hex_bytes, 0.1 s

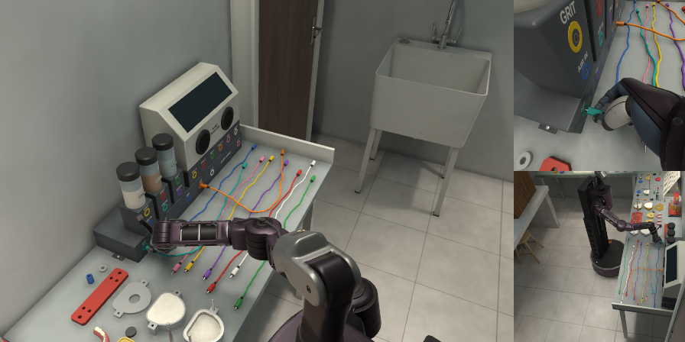R -312 972 858, -65 76 4, 45 34 83, 0, tips 8 33 103, 13 52 105, 6 38 52, -8 36 47, -18 35 42. Base. Camera 1012, 0 62 79, 100 0 0

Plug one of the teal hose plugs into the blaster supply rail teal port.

7F98107F5800800800FFF7DA7868337E789483A800800800800800800800800800800800800
